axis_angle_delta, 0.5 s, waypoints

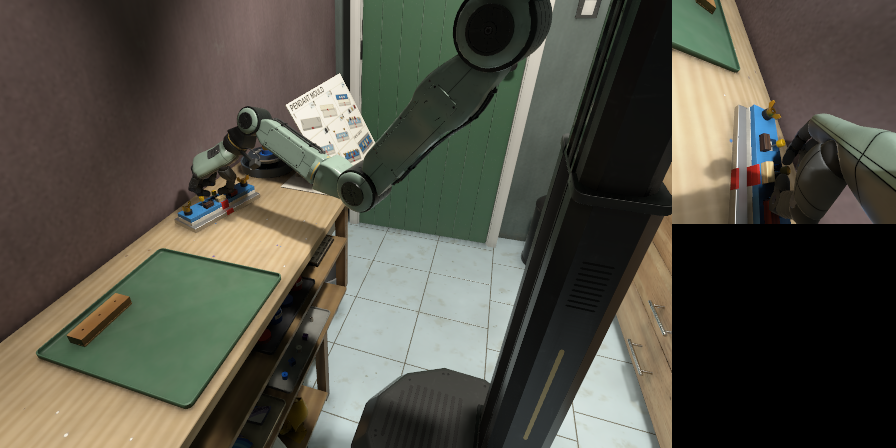R 771 -102 45, 24 -21 -95, 80 60 7, 8, tips 22 36 128, 24 73 131, 8 53 83, -13 49 73. Base. Camera 65 713 585, 32 -78 -54, -93 -37 -2

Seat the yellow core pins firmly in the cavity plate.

position: 0.0 0.0 0.8; gripper: 1.3; thumb: 0.1 -0.3 0.0; index: 0.0 0.4 -0.1; middle: 0.0 -0.1 0.5; ring: 0.0 -0.1 0.5
base: 0.0 0.0 0.0
